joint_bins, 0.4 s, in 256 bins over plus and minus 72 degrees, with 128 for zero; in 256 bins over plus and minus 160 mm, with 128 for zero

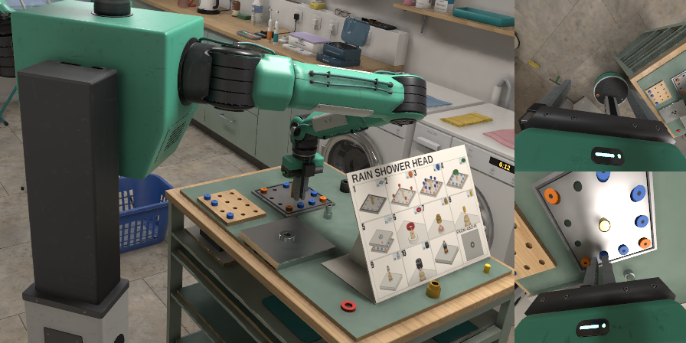R joints 78 58 -110 105 -105 63 11, 513 -339 59, -1 0 -100, 65 -76 0, 9. L joints 104 50 -92 95 -80 97 -134, 614 292 404, 0 0 -100, 0 -100 0, 110. Torso joints 851. Base. Camera -1071 -595 837, 89 22 -41, 27 -96 7

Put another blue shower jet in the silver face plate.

129 124 124 148 117 133 153 71 128 127 128 127 128 128 128 255 128 128 128 128
